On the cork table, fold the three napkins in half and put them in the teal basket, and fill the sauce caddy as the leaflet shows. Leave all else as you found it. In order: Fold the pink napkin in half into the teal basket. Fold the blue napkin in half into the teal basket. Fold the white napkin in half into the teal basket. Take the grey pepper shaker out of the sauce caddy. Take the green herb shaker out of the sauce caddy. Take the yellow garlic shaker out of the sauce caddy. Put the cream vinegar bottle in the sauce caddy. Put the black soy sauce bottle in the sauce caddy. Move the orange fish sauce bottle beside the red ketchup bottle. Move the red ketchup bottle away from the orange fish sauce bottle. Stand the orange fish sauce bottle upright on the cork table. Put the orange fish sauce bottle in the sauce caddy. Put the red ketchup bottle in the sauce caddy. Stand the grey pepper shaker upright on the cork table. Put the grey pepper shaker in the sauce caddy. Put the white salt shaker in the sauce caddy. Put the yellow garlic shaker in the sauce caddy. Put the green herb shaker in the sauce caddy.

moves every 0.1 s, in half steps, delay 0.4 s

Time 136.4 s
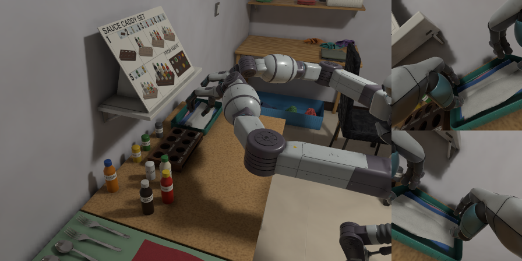C532 R522669603470595512412468534037t521529653i530587655m506587654e674641605 L505668560469594512588533465037t521471653i530413655m506413655e554635428

R486522504 L487522505e502508504
R489524503 L492526503e500508503
R493524502 L493524502501500501500e500510500
R496526502 L494526503e501514501
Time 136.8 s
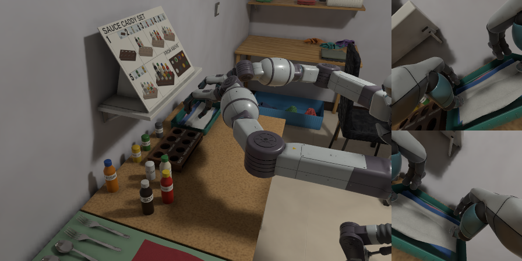C532 R518673604467593514413464534037t521529653i530587655m506587654e672643604 L502672562466593513587536466037t521471653i530413655m506413655e554638430

R492522503 L492522503
R489520503 L489518503
R483512506 L483512506
R479504508 L479506508
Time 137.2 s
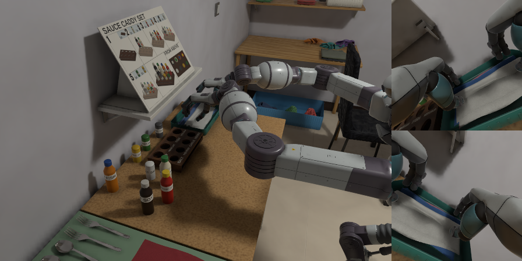C532 R516678604466593514413463534037t521529653i530587655m506587654e671645604 L500678563466593514586537466037t521471653i530413655m506413655e554640430

R476500511 L475500510
R475498510 L476498511
R475496510 L475496510
R476494508 L476494508
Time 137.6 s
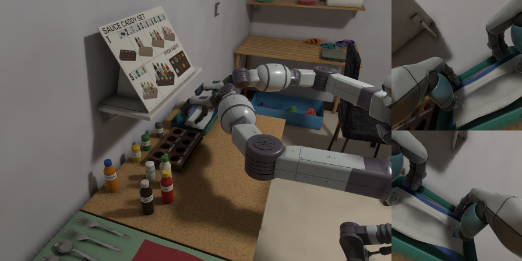C532 R513681606466593514413463534037t521529653i530587655m506587654e668646603 L497680564466593514586537466037t521471653i530413655m506413655e555642432

R478494507 L476492508e505490513
R482494508 L482492508
R486496506 L487496505
R492498503 L493498505
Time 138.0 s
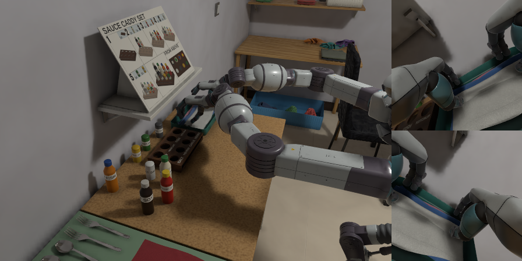C532 R508681608466593514413463534037t521529653i530587655m506587654e663646601 L492680566466593514586537466037t521471653i530413655m506413655e556642435

hold
hold
hold
R501498501 L501498499
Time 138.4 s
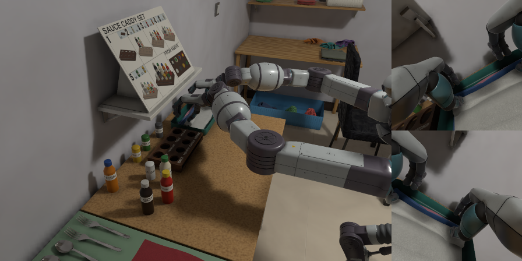C532 R505679609466593514413463534037t521529653i530587655m506587654e660646600 L489679568466593514586537466037t521471653i530413655m506413655e557640437

R503494503 L500494497
R504490504499500501500 L503490494
R507486504 L504486490
R510484504 L507484490
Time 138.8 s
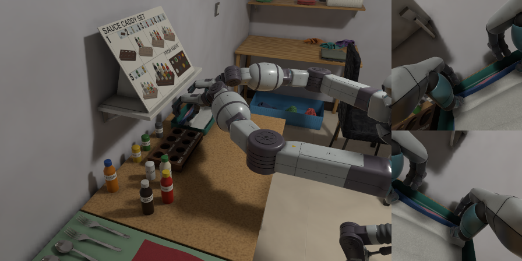C532 R505679609466593514413463534037t521529653i530587655m506587654e660646600 L489679568465593514586537466037t521471653i530413655m506413655e557640437

R514482502 L509484490
R520490499 L515490489
R522496496 L519496488
R524502492 L522502490
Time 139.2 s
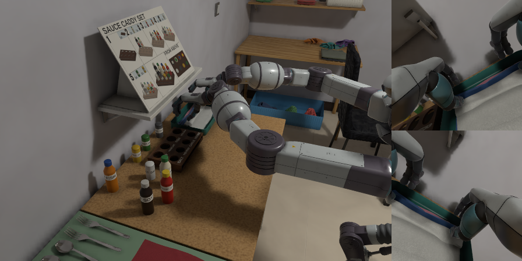C532 R506677610465593513414463534037t521529653i530587655m506587654e662645601 L489676566465593514586537466037t521471653i530413655m506413655e556639435

R522502490 L524504492e495496487
R524502492500500500500 L524504492
R524502492 L524500492
R522504490 L521504492
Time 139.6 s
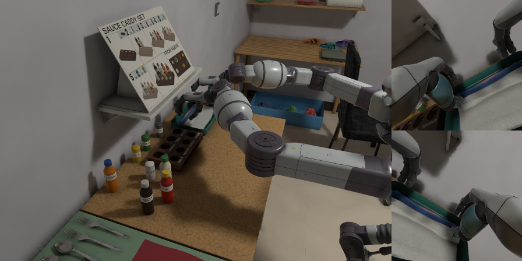C532 R511676608465593513414463534037t521529653i530587655m506587654e666645602 L493675564465593514586538466037t521471653i530413655m506413655e555639432

R518508492 L518506492
R510514495 L511514497
R504520498e504502501 L504518498
R500524500e500504500 L500524500
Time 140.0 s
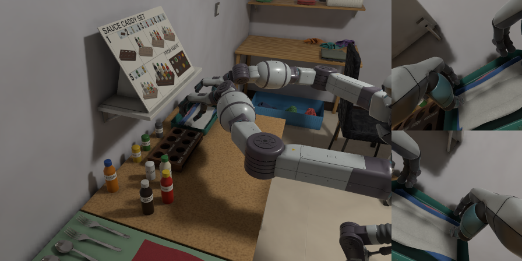C532 R516676607465593514414462534037t521529653i530587655m506587654e671645604 L498676562465593514586538466037t521471653i530413655m506413655e554639429

R497524500e503504500 L499524501
R493520502 L494520503
R487512505 L489514506
R482506508 L482508508
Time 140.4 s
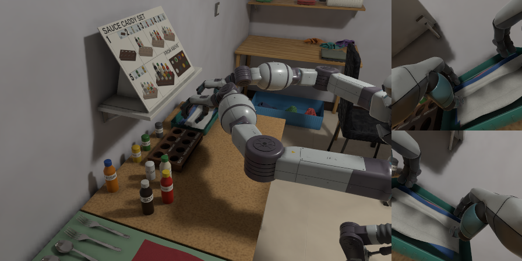C532 R517680606465593513414463534037t521529653i530587655m506587654e672646604 L499679561465593514586538466037t521471653i530413655m506413655e554641428

R478502510 L478502507
R478498510 L476498508e504492514
R478498510 L476496508
R478496507 L478494510
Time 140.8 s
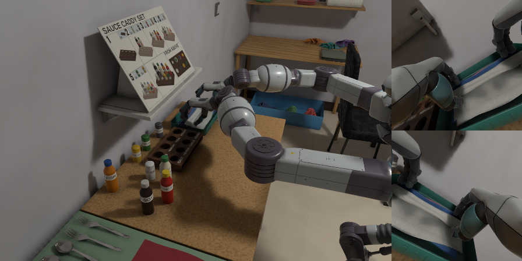C532 R514683607465593513414463534037t521529653i530587655m506587654e670647604 L496682563466593514586537466037t521471653i530413655m506413655e554643430

R479494508 L479494508
R479492508 L481494507
R483492506 L483492506
R489494503 L487494505
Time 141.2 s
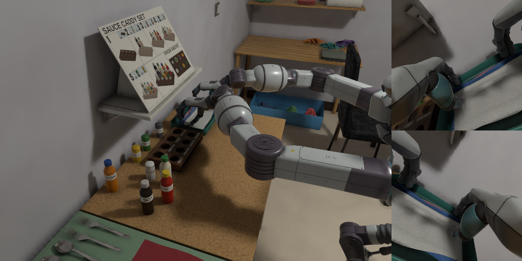C532 R509682609465593513414463534037t521529653i530587655m506587654e665647602 L492681565466593514586537466037t521471653i530413655m506413655e555642433

R493496505 L492496503
hold
hold
hold
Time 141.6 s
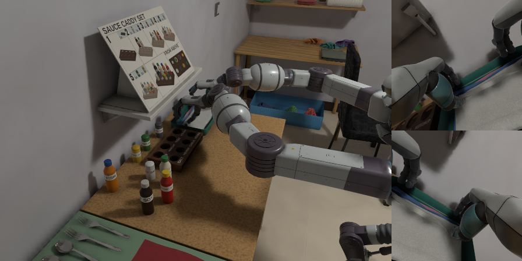C532 R506681610465593513414463534037t521529653i530587655m506587654e662646601 L488680566466593514586537466037t521471653i530413655m506413655e556641435

R499500499 L499498501500500503500
R496498502500500503500 L496498502
R492498503503500506500 L492498503500500506500
R489496503503500508500 L489496503503500508500
R486496504505500510500 L489496506503500511500
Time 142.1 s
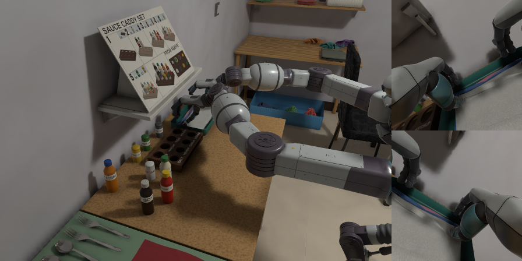C532 R506680611465593513414463534037t521529653i530587655m506587654e662646601 L488680566465593514586537466037t521471653i530413655m506413655e556641435

R486492504505500510500 L487492505503500511500
R489488503503500508500 L489488506
R492482503 L489484503e502486504
R493480502 L493480502501500501500
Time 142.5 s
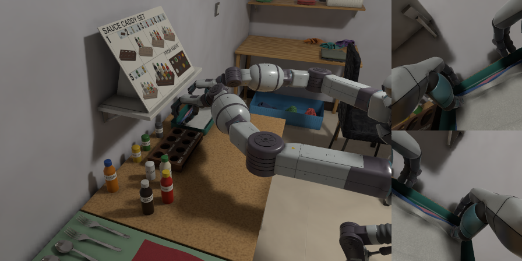C532 R504680611461591515415458533037t521529653i530587655m506587654e661647600 L486679567461591515585542467037t521471653i530413655m506413655e556642436

R494478503 L494478500
R496480502 L496480502
R496484502 L496482502
R497490500 L499488501
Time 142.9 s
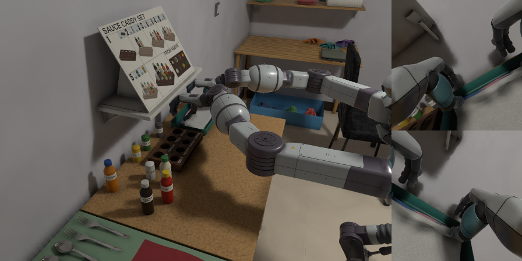C532 R501676612457589517417454532037t521529653i530587655m506587654e660647600 L484676568457589516583546467037t521471653i530413655m506413655e557640436

R499494501 L497492500
hold
R500498500 L500500500
hold
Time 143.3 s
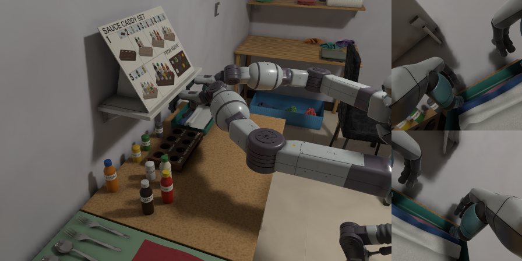C532 R500673612457589517417454532037t521529653i530587655m506587654e659646600 L483672568457589517583546467037t521471653i530413655m506413655e557638437

hold
R504498498 L504498498
R511496497500502497500 L510494495499500499500
R519490493 L519488491500500497500
R529484489498500496500 L529484489498500496500
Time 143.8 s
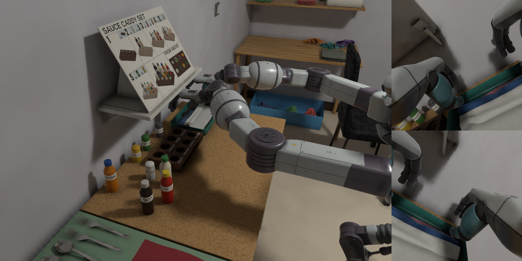C532 R500672612457589517417454532037t521529653i530587655m506587654e659646600 L483672568457589517583546467037t521471653i530413655m506413655e557638437

R536478487498500496500 L536482484498498493500e493482481
R542476487497500494500 L542478484e492478482
R546478485497500494500 L542476481498500493500
R546482482498500493500 L544480481497500492500
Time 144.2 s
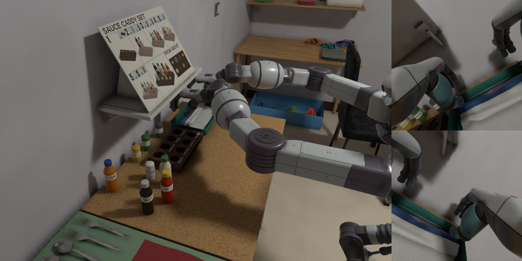C532 R504671611459590517417456533037t521529653i530587655m506587654e662645601 L487670566458589516583545467037t521471653i530413655m506413655e556638434

R545482484497500492500e536480511 L543480482497500492500
R545482484497500492500e532478510 L546484482495500493500
R546482485497500492500 L546486482497500494500
R546486482497500492500 L546486482497500492500
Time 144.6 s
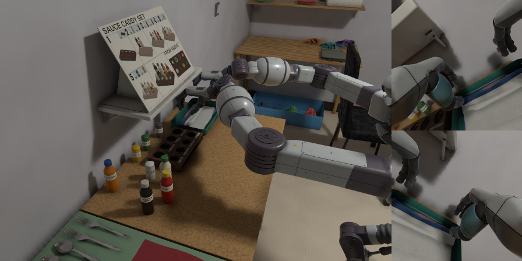C532 R514666607462591515415459534038t521529653i530587655m506587654e669642604 L497665562463592515585540467037t521471653i530413655m506413655e554634430

R546484482497500494500 L544486481497500492500e495486485
R546486482497500494500 L543484482497500492500e496482486
R543486485498500493500 L542486484497500494500
R536486487498498493500 L536486487497500494500
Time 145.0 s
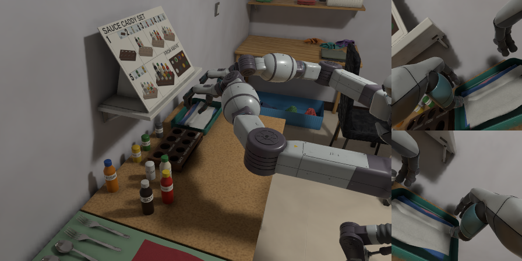C532 R523663604467593514413464535038t521529653i530587655m506587654e676639606 L505663559466593513587536466037t521471653i530413655m506413655e553632426

R525494490497500494500 L525494490
R514498494 L514496494498500496500
L506498497
L501500499
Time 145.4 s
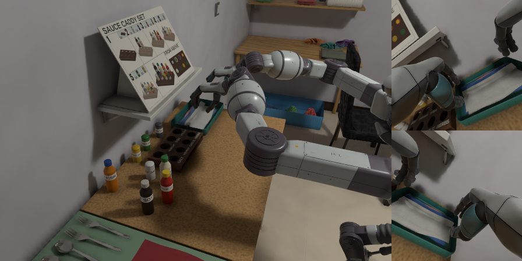C532 R533660601470595512412468535038t521529653i530587655m506587654e682637607 L515660555470595512588532466037t521471653i530413655m506413655e552630423

R500498500
hold
hold
hold
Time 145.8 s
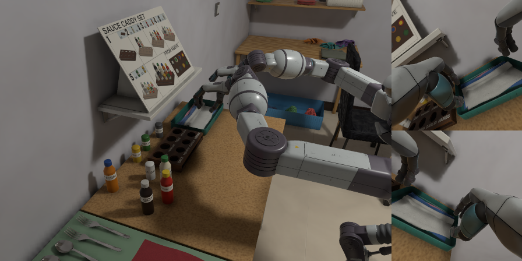C532 R534660600471595512412469535038t521529653i530587655m506587654e683637607 L516659554471595512589531465037t521471653i530413655m506413655e552630423

R501500499499500501500t500497500i500502500m500503500 L504496493t500502500i500498500m500497500
R505498494496502502500t500494500i500506500m500506500 L509492481499500499500t500506500i500494500m500494500
R512494487492508506500t500491500i500509500m500509500 L518486462498500496500t500509500i500491500m500491500
R516490479488512508500t500490500i500510499m500510500 L527480446498500493500t500510500i500490500m500490500e491482457
R520488475485514511500 L533474430497500492500
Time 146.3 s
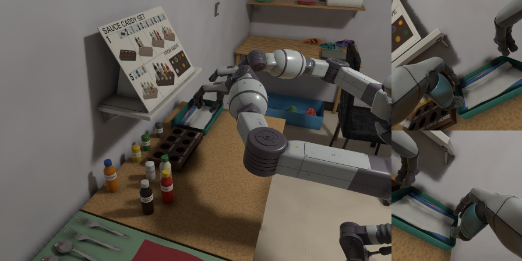C532 R534660600471595511412469536040t521528653i530588655m506588654e683637607 L516659553472595511589531465039t521472653i530412655m506412655e552630422

R523486472482514514500 L539470422495500490500t500504500
R523490472479516514500i500501500 L540470417494500489500
R521490473481516512500 L537470417494500489500e493484437
R519492474481516512500 L530472416494500489500e495478434
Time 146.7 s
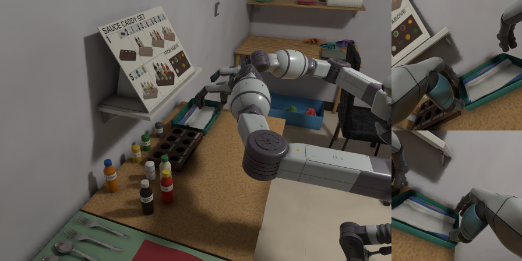C532 R536658596467594506416467544059t521518653i530598654m506598654e687637608 L521655544475596510590527465059t521481653i530402655m506402655e550627413

R515494478481514512500 L523476413495500490500
R509494481482514514500 L514478410497500492500
R505498486484514512500 L505486408495498493500
R501502487482514511500 L495490407495498493500e503496416
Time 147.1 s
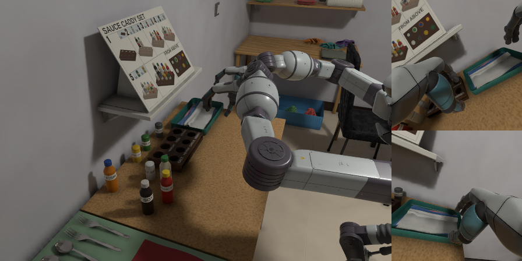C532 R541656589457590497427467560062t521517653i530599654m506599654e692639609 L529649525482598507591520464061t521483653i530401655m506401655e549624399

R497502492482514511500e500502500 L490492404495500493500e507496412
R495502490484514512500 L487492404497500494500e510500409
R495500490484514512500 L485490403497500494500e513506412
R497502492484514512500 L485492403497500494500e517504410
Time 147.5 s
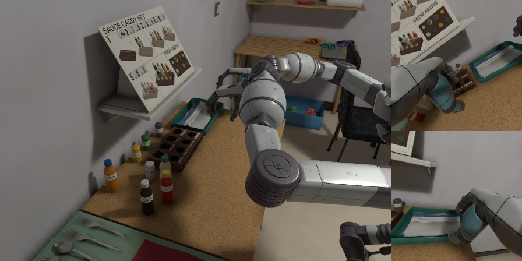C532 R542655587449586491435469569062t521517653i530599654m506599654e694641609 L531647508485599506592516464061t521483653i530401655m506401655e549624383

R495502493484516512500 L487492404498500493500e521502411
R495502493482516511500 L487492404498500493500e524506411
R495500490482514511500 L487492404497500494500e527504414
R495504490484514512500 L487494404497500494500e530506416
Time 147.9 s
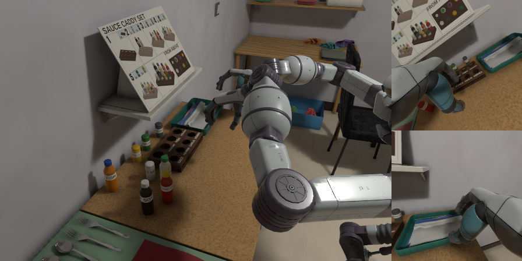C532 R540655585440579486446473580062t521517653i530599654m506599654e694642609 L528645486489599504592512464061t521483653i530401655m506401655e551625364

R495504490484514512500 L487492404497500494500e533506419
R497502492484514512500 L487492404497500494500e537504417
R497502492484514512500 L487494404497500494500e540502420
R495502490484514512500 L487492404498498496500
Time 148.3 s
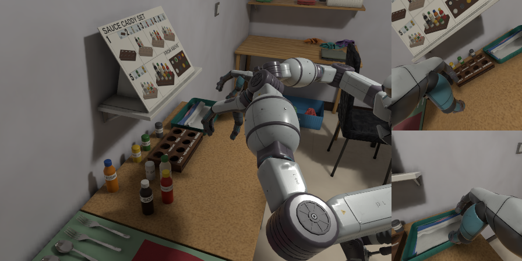C532 R539655582432572483457480588062t521517653i530599654m506599654e693645609 L526643466492600503593508464061t521483653i530401655m506401655e557626346

R495502490484514512500 L487492404498498496500
R495504490484514512500 L487492404497500494500
R495504490482514511500 L485492406497500494500
R494502492485514511500 L489492414498500496500e545502441
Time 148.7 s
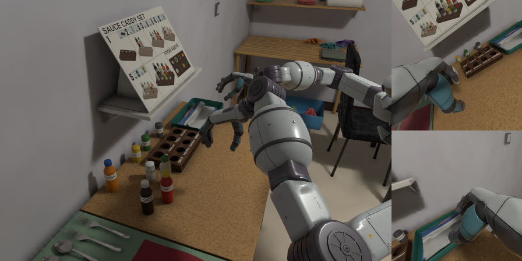C532 R538655581426565482466487593062t521517653i530599654m506599654e691647608 L523642449495600502593505464061t521483653i530401655m506401655e565627329

R495502493488512508500 L491496427498500496500e543496447
R498502496492508506500 L492496447498500496500e529500465
R498502496493504505500 L496498466
hold
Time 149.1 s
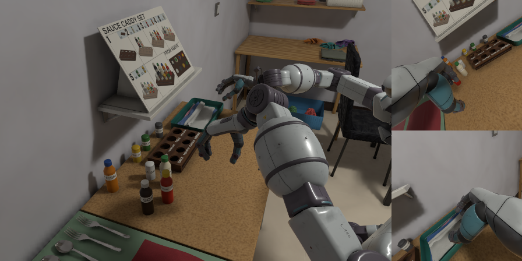C532 R537655579419556483477496597062t521517653i530599654m506599654e689650608 L521641430498600500593502464061t521483653i530401655m506401655e575629316

L500500497
L500500500
hold
hold
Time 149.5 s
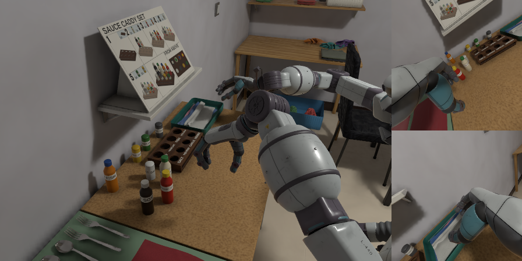C532 R536655578417553483481500598062t521517653i530599654m506599654e688651607 L520640422500600500593500464061t521483653i530401655m506401655e579629310

B501503500
B502508500
B503514500
B504520500
B505526500
B505530500
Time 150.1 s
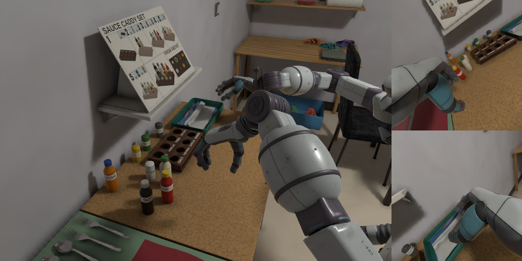C532 R536656578417553483480500598062t521517653i530599654m506599654e687651606 L520640422500600500593500464061t521483653i530401655m506401655e579629309

B506533500
B507536500
B508538500
B508538500
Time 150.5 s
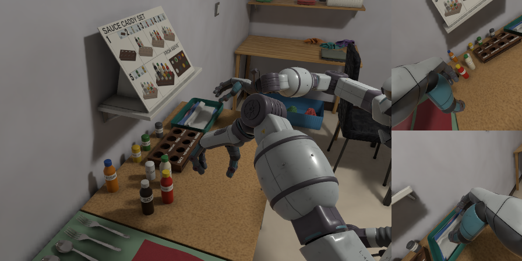C532 R530656569417553483480500598062t521517653i530599654m506599654e682651598 L514640413500600500593500464061t521483653i530401655m506401655e573629301

B507537500
B507536500
B506534500
B506531500
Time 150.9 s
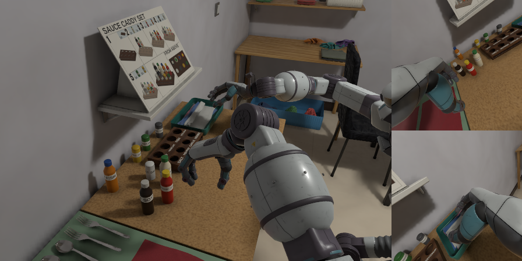C532 R522656556417553483480500598062t521517653i530599654m506599654e673651585 L506640399500600500593500464061t521483653i530401655m506401655e565629288

B505527500
B505522500
B503516500
B502510500
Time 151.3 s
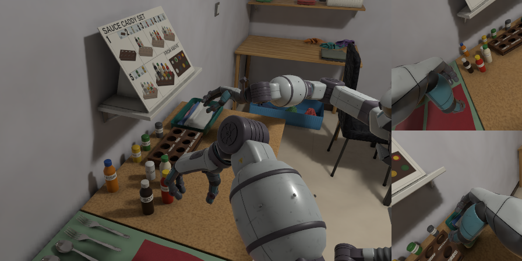C532 R515655545417553484480500598062t521517653i530599654m506599654e666651573 L499640388500600500593500464061t521483653i530401655m506401655e557629276

hold
hold
hold
hold
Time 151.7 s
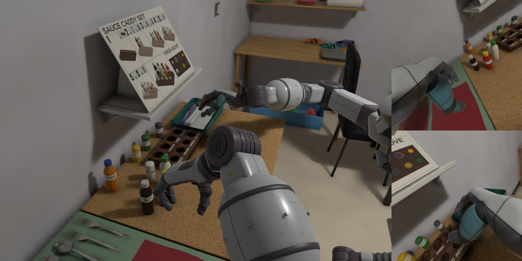C532 R510656537417553484480500598062t521517653i530599654m506599654e662651566 L494640381500600500593500464061t521483653i530401655m506401655e553629269

hold
hold
R496502502
R489506503500502503500
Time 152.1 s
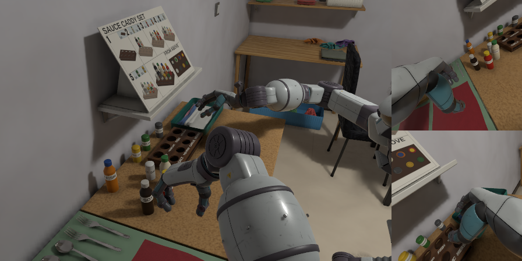C532 R510656538417553484480500598062t521517653i530599654m506599654e662651566 L494640381500600500593500464061t521483653i530401655m506401655e553629270

R479514505499502504500
R471520506499502507500
R462522509498504509500
R458524511498504509500
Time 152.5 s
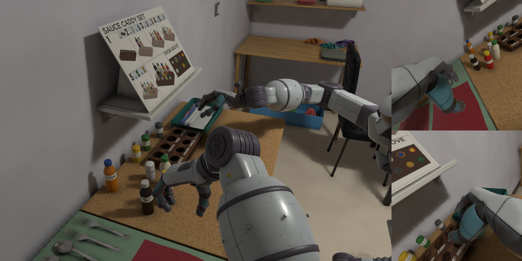C532 R509656538416552484481500598062t521517653i530599654m506599654e661651566 L494640381500600500593500464061t521483653i530401655m506401655e553629269

R455526511499504510500
R457526509499504510500
R464522507498504509500
R469518504499504507500e476498494
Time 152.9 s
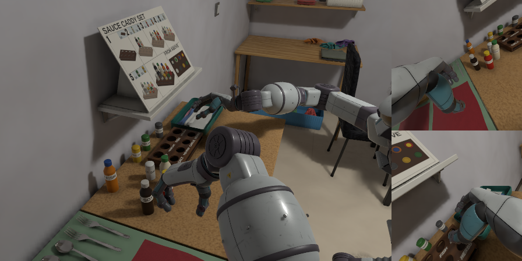C532 R502660539414548485483500599062t521517653i530599654m506599654e656655565 L494640381500600500593500464061t521483653i530401655m506401655e553629269

R472514501499504507500e479456502
R469512502e473420506
R466514502500502503500e466406502
R462516503e459404495
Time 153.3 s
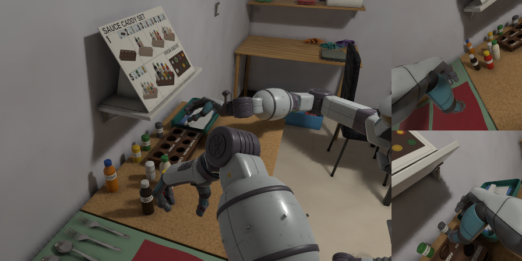C532 R494665541411543486485500599062t521517653i530599654m506599654e650659563 L494640381500600500593500464061t521483653i530401655m506401655e553629269

R456518501e450408487
R453518501500500500500e447416481
R452520500e439428475
R452518500500502500500e441448473
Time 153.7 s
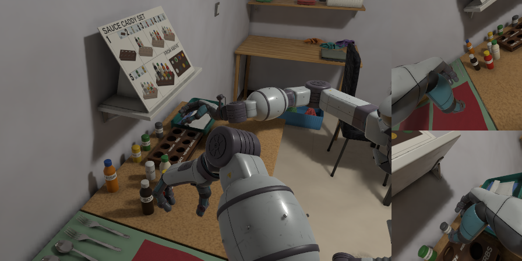C532 R487668541409540488487500599062t521517653i530599654m506599654e644642563 L494640381500600500593500464061t521483653i530401655m506401655e553629269

R455516499e448460474
R463514499e458474478
R476508500e471484484
R486508498e478490488
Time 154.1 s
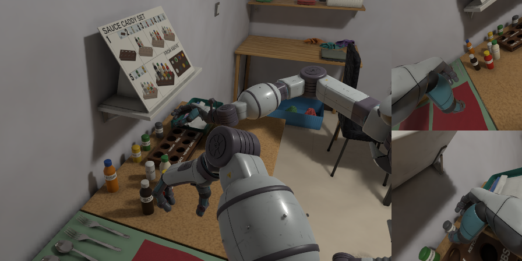C532 R477672542409539488487500599062t521517653i530599654m506599654e632628558 L494640381500600500593500464061t521483653i530401655m506401655e553629269

Re493498496
hold
R500500500
hold
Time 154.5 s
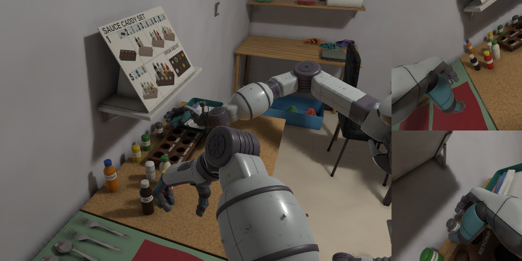C532 R471674542409539489488500599062t521517653i530599654m506599654e626624555 L494640381500600500593500464061t521483653i530401655m506401655e553629269

hold
R497502500
R494504500
R492504500e491496495
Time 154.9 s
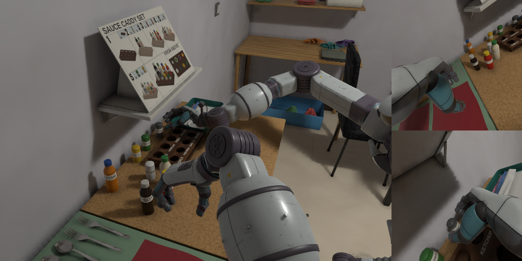C532 R471674542409539489488500599062t521517653i530599654m506599654e625624555 L494640381500600500593500464061t521483653i530401655m506401655e553629269

R490506499e490492493
R490504499e485496492
R490508502e485496492
R490504502
R490504499
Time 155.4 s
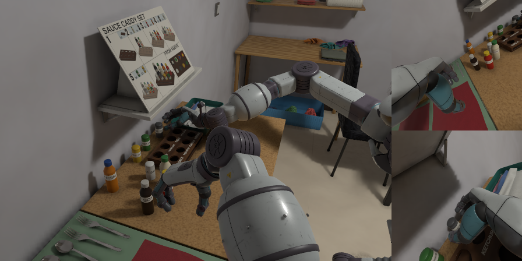C532 R469675542409539489488500599062t521517653i530599654m506599654e624623554 L494640381500600500593500464061t521483653i530401655m506401655e553629269

R490506499
R489506501501502501500e484500491
R489506501e488496492
R489506501e488496492
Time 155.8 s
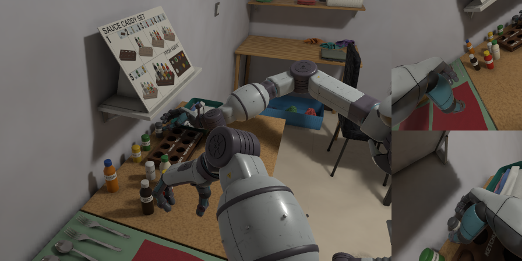C532 R467676542409539489488500599062t521517653i530599654m506599654e622623553 L494640381500600500593500464061t521483653i530401655m506401655e553629269

R490508499
R489504501
R489506501
R489506501
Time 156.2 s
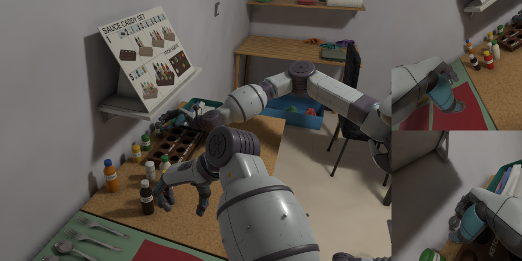C532 R465677542408539490489500599062t521517653i530599654m506599654e619623551 L494640381500600500593500464061t521483653i530401655m506401655e553629269

R492506500
R494504500
R497502500
hold
